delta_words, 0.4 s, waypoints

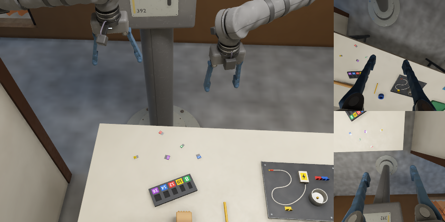R -167 698 713, 0 100 0, -100 0 -7, 124. L 170 800 691, 0 100 0, 99 0 15, 84. Camera 1014, -1 81 59, 100 2 0

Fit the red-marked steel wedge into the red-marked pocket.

R right 0 tipaway 0 L left 92 down 51 near 21 ccw 16 close 43
